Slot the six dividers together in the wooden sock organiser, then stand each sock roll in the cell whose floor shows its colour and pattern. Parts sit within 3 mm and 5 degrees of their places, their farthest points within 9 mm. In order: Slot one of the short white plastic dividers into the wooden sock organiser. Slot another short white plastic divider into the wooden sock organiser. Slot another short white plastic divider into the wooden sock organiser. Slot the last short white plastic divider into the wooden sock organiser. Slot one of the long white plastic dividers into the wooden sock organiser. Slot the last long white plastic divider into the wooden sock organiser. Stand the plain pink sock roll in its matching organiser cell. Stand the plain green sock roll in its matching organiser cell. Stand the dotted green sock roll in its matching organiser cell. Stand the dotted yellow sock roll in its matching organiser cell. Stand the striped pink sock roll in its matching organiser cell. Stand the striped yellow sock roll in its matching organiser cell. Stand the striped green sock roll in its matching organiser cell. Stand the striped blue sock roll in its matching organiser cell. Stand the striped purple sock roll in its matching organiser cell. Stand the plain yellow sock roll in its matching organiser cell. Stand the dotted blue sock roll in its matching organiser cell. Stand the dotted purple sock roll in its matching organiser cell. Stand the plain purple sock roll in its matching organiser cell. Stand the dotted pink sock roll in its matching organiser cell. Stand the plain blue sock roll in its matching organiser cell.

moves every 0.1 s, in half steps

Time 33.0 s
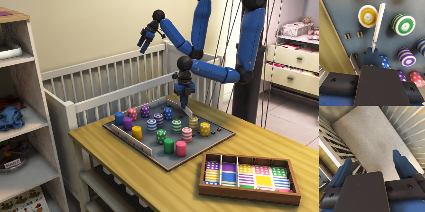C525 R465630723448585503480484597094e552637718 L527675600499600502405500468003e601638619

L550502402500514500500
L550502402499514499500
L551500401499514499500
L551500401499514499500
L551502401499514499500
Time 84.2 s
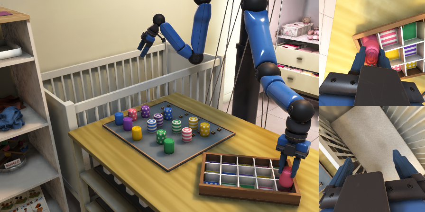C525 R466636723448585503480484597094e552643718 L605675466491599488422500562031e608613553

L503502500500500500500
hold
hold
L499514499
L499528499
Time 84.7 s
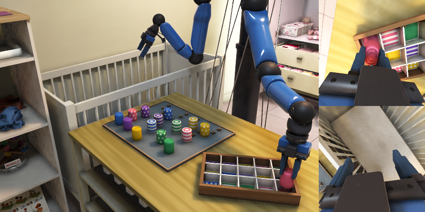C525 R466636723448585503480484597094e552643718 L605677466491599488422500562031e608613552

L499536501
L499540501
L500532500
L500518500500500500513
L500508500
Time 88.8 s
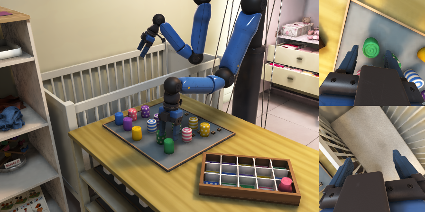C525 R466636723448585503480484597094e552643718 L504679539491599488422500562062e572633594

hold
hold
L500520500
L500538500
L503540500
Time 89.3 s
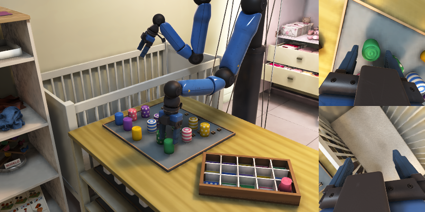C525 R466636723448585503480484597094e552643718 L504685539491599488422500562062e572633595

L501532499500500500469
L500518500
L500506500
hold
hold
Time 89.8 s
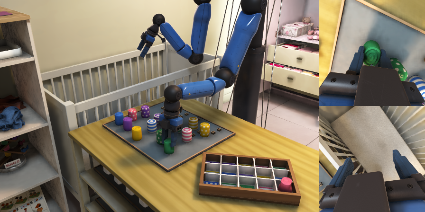C525 R466636723448585503480484597094e552643718 L504688539491599488422500562031e573633595

hold
hold
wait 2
L500486500
L503472500
L512452489
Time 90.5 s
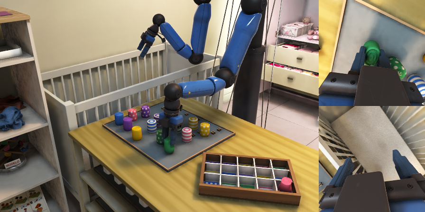C525 R465636723448585503480484597094e552643718 L504685539491599488422500562031e573633595

L527438476
L546446455
L562464440
L571480432
L574490429
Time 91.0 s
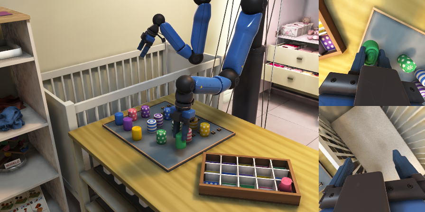C525 R466636723448585503480484597094e552643718 L518674526491599488422500562031e577633589

L574496429
L574498429
L574498429
L574498429
L574500429
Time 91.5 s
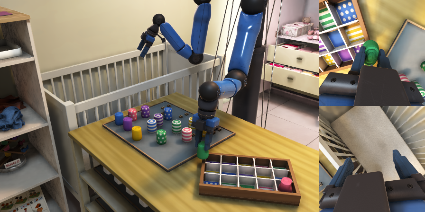C525 R466636723448585503480484597094e552643718 L538673506491599488422500562031e583631580

L574500429
L574500429
L574498429
L575498431
L573500431
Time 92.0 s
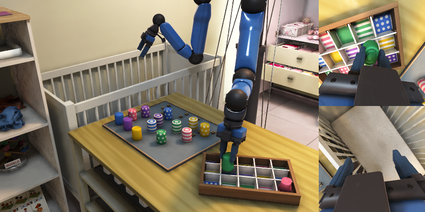C525 R466636723448585503480484597094e552643718 L559673486491599488422500562031e589625568

L569504435
L561508444
L543510461
L523510477
L508506491
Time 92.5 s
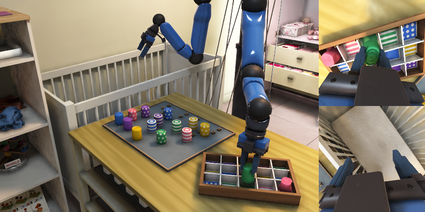C525 R466636723448585503480484597094e552643718 L573676472491599489422500562031e594617558

hold
hold
hold
hold
L500514500
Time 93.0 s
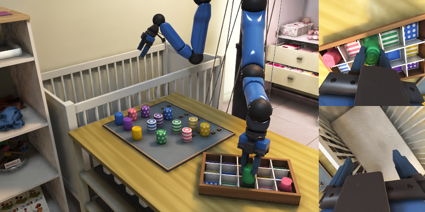C525 R466636723448585503480484597094e552643718 L573676472491599488422500562031e594617558

L499530499
L500538500
L500540500
L500532500
L500518500500500500513
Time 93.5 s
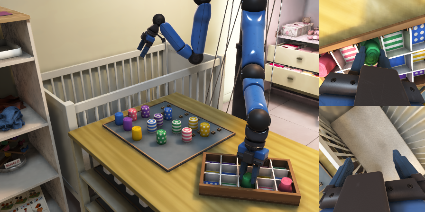C525 R466636723448585503480484597094e552643718 L573686472491599488422500562031e594616557

L500508500
hold
L500500500
hold
hold
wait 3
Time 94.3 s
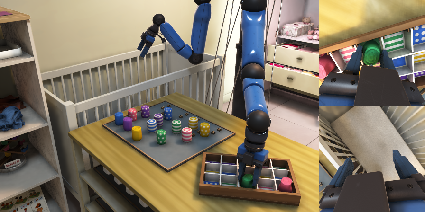C525 R466636723448585503480484597094e552643718 L573687472491599488422500562044e593616556

L501486501
L501470501
L500460503
L496458504
L481468521
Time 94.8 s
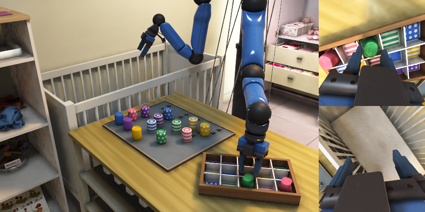C525 R466636723448585503480484597094e552643718 L572678473491599488422500562044e594617558

L464484540501500499518
L445496561
L432498573503500497500
L429500579504500498500
L428500581504500498500
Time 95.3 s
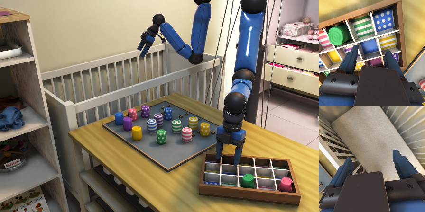C525 R465636723448585503480484597094e552643718 L556677492493599490422500562062e588626570

L428502581505500497500
L429502579
L429500579504500498500
L428500581505500497500
L428500581
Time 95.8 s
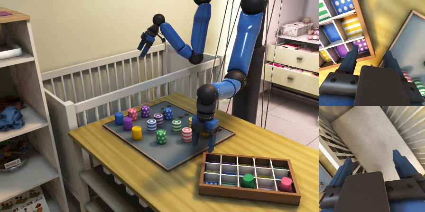C525 R466636723448585503480484597094e552643718 L536677514496600494421501562062e582632582

L428500581504500498500
L429500579504500498500
L429500579504500498500
L429500579505500497500
L428500581
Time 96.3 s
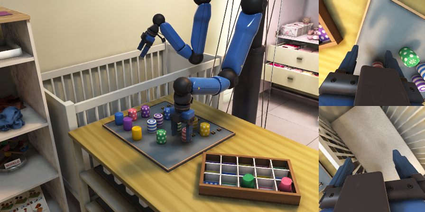C525 R466636723448585503480484597094e552643718 L516677537499600497421501562062e575633591

L428500581504500498500
L429502579504500498500
L435504573504500498500
L441508566
L459512546
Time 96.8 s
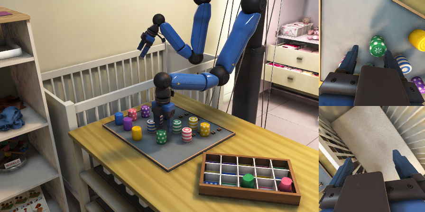C525 R465636723448585503480484597094e552643718 L498678557500600499421501562062e566631597

L476512527
L491508510
L499502501
hold
hold
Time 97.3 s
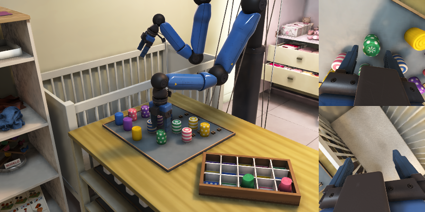C525 R466636723448585503480484597094e552643718 L496680559500600500421500562062e565631598

L501518501
L503536500
L501540499
L500532500500500500469
L500518500
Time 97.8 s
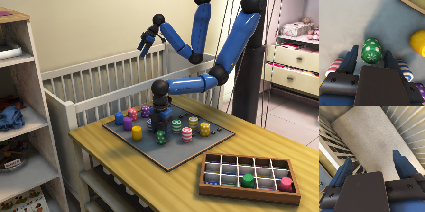C525 R466636723448585503480484597094e552643718 L496688559500600500421500562062e566631598

L500506500
hold
hold
hold
hold
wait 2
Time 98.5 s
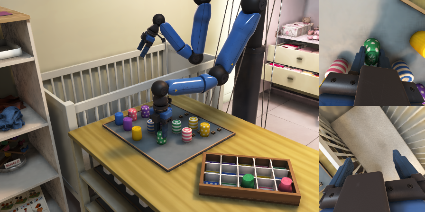C525 R466636723448585503480484597094e552643718 L496689559500600500421500562031e566631598

L500488500
L503472500
L515450492
L532438483
L558448471
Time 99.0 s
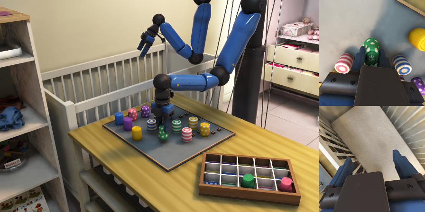C525 R465636723448585503480484597094e552643718 L499679557500600500421500562031e567632598

L578464460
L588480455
L591490452
L592496451
L591498452
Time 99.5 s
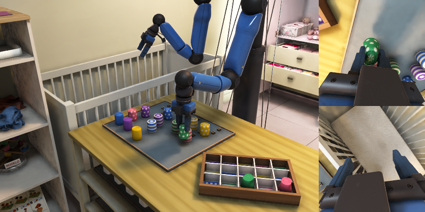C525 R466636723448585503480484597094e552643718 L523673545500600500421500562031e580636597

L592500454
L591500452497500500500
L589500451
L591500452
L591500452
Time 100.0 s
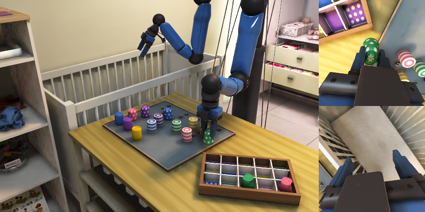C525 R466636723448585503480484597094e552643718 L548673531499600499421500562031e590639596

L591500452
L591500452
L591500452
L591500452
L591498452501500499500
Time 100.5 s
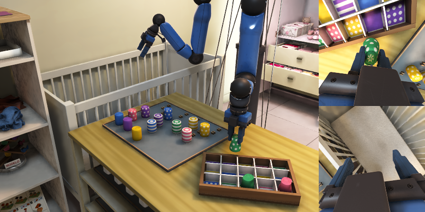C525 R466636723448585503480484597094e552643718 L574673518499600499421500562031e597638591

L591498452
L591500452
L591500452
L591500455500500497500
L584504457
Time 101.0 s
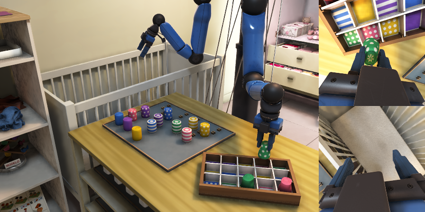C525 R466636723448585503480484597094e552643718 L600674504500600500421499562031e604635582

L573508460
L551510473
L529512486
hold
hold
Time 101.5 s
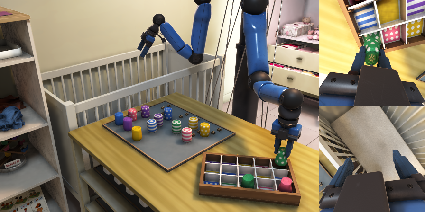C525 R466636723448585503480484597094e552643718 L612676498500600500421500562031e608632576

L499500501
hold
L500502500
L500514500
L500528500
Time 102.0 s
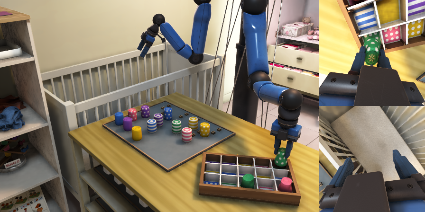C525 R466636723448585503480484597094e552643718 L612678498500600500421500562031e608632577

L501536499
L500538500
L500530500
L500520500500500500513
L500510500
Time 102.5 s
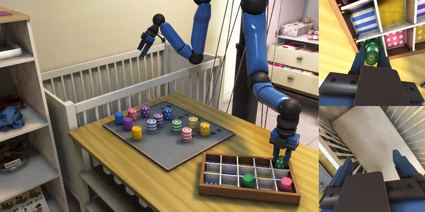C525 R466636723448585503480484597094e552643718 L612687498500600500421500562031e608633577

hold
L500500500
hold
hold
hold
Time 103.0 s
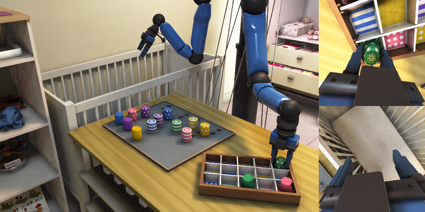C525 R466636723448585503480484597094e552643718 L612687498500600500421500562044e608633577

hold
hold
L501486501
L501472501
L499458501
L495448506
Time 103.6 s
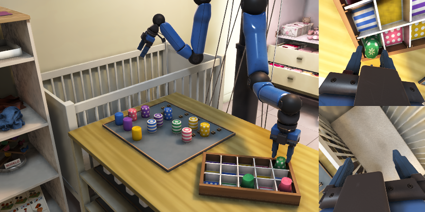C525 R466636723448585503480484597094e552643718 L612680498500600500421500562044e608633577

L479456524499500501500
L462472546499500501518
L447488565499500501500
L436496574497500503500
L434500577496500504500
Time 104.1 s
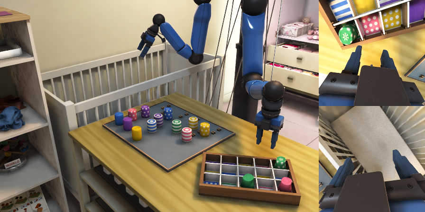C525 R466636723448585503480484597094e552643718 L600674512499600498421500562047e605638589

L434500577496500504500
L434502577497500503500
L435502576497500503500
L435500576497500503500
L434500577497500503500
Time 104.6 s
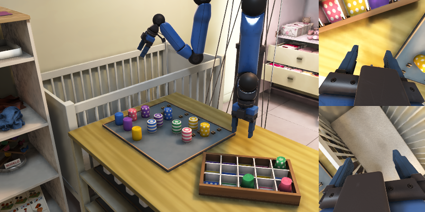C525 R466636723448585503480484597094e552643718 L580674535496600493421501562062e603643610

L435500576497500506500
L435500576497500506500
L435500576496500504500
L435502576
L434502577497502503500
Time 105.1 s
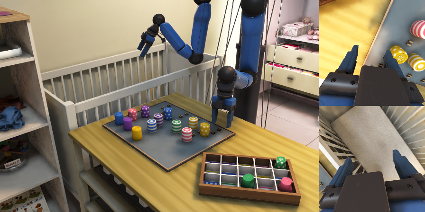C525 R466636723448585503480484597094e552643718 L562674557493599490421501562062e608643624

L433504575497502506500
L439512569499500504500
L447518560
L464522540
L481520521500500503500
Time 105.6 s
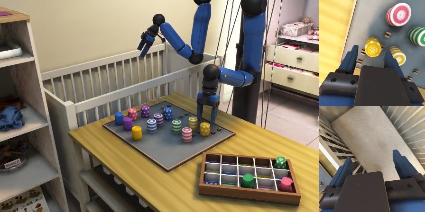C525 R466636723448585503480484597094e552643718 L549678572491599488422501562062e614643627

L493512507
L499504501
hold
hold
L499520499
L499538499
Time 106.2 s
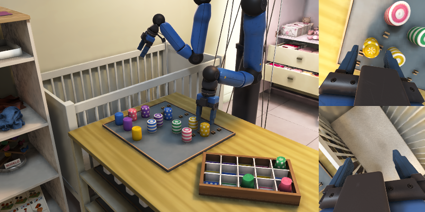C525 R466636723448585503480484597094e552643718 L548681573490599488422500562062e615643627

L500540500
L500532500500500500469
L500518500
L500506500
hold
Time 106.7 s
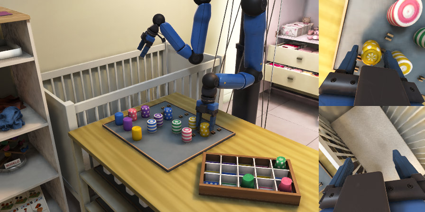C525 R466636723448585503480484597094e552643718 L548688573491599488422500562059e616643628

hold
hold
hold
hold
hold
L500486500
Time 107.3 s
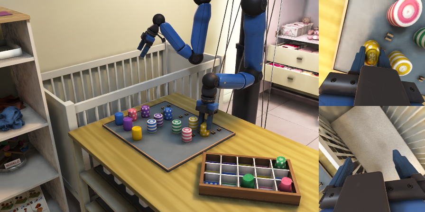C525 R466636723448585503480484597094e552643718 L548688573491599488422500562031e616643628

L501470496
L508452483
L516438464
L529448440
L539466417
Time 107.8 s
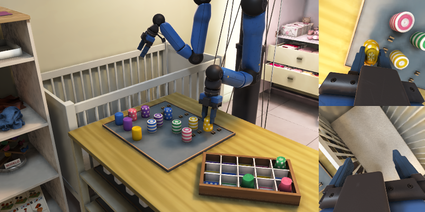C525 R466636723448585503480484597094e552643718 L552676565490599488422500562031e611643625

L543482407
L544492405
L546496404
L546498404
L544500405
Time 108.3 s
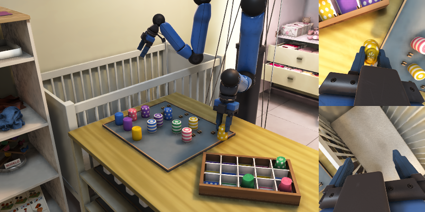C525 R466636723448585503480484597094e552643718 L564673539490599489422499562031e602643612

L546502404
L546502404
L544502405
L540504410
L537508420
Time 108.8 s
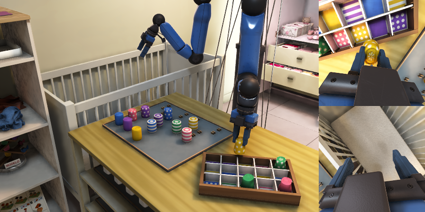C525 R466636723448585503480484597094e552643718 L576674512490599489422499562031e599639593

L525512445
L514512469
L506508487
hold
L499500501
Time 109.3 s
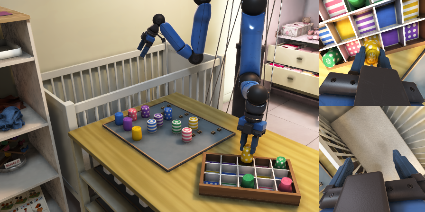C525 R466636723448585503480484597094e552643718 L580676504490599489422500562031e600637587

hold
hold
hold
L500514500
L500528500
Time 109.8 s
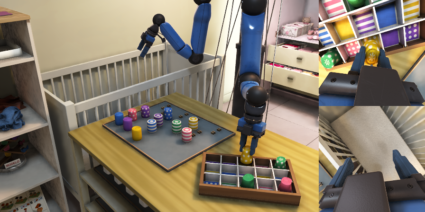C525 R466636723448585503480484597094e552643718 L580678504491599488422500562031e600637587

L499538501
L500540500
L500530500
L500518500500500500513
L500510500
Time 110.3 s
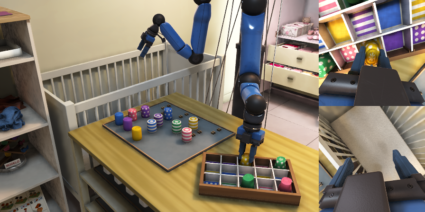C525 R466636723448585503480484597094e552643718 L580687504491599489422500562032e600638589

hold
L500500500
hold
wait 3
L501486501
L501472501
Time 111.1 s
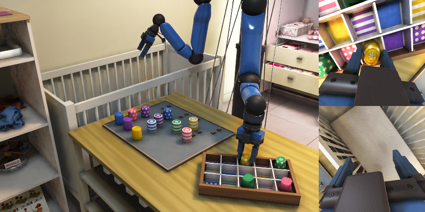C525 R466636723448585503480484597094e552643718 L580686504491599489422500562044e600638589

L499456501
L492448506
L475456526
L455474548500500500518
L439488566
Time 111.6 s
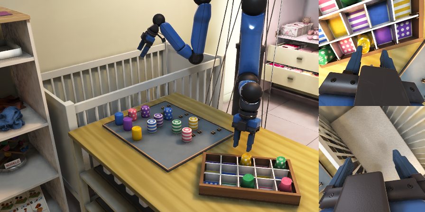C525 R466636723448585503480484597094e552643718 L574675510491599488421500562044e599638591

L431496575
L429500576
L429500576
L429500576
L428502575
